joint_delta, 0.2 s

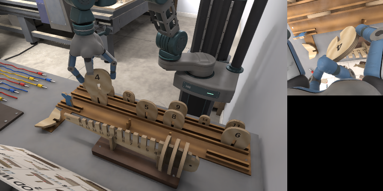R joints 60 -42 23 72 3 85 -61, 546 -281 214, 0 -1 -100, 76 64 0, 84, tips 0 -126 136, 71 0 158, 0 -23 98, -35 0 161. Torso joints 583. Base. Camera 950 130 578, -69 -35 -63, -47 88 3

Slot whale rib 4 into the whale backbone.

R457481492500449514498500t500500500i484500500m500500501r514500496 B500500500
